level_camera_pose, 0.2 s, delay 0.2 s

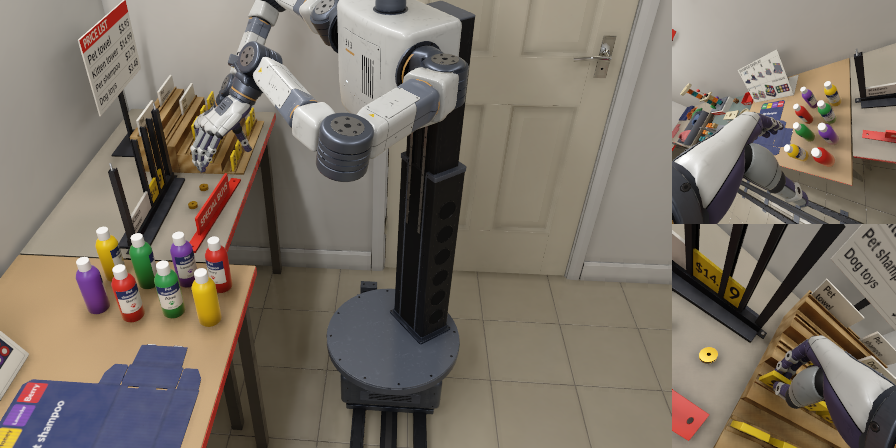R -423 990 1703, 0 100 1, -100 0 10, 3, tips 15 35 124, 24 53 125, 6 53 125, -10 40 61, -21 39 56. L -267 707 1180, 0 100 0, 86 0 52, 96, tips 15 12 123, 21 -106 124, 4 -106 125, -13 -107 122, -28 -104 102. Base. Camera 1855, -1 61 79, 100 2 0
R394747676500600501400500510003t500500500i500500500m500500500r500500500l500500500 L433677545500600500586500552096t500500500i500500500m500500500r500500500l500500500 B500500500

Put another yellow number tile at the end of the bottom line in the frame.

R394744676500600501400500510000t503521492i497488495m499490495l501499499
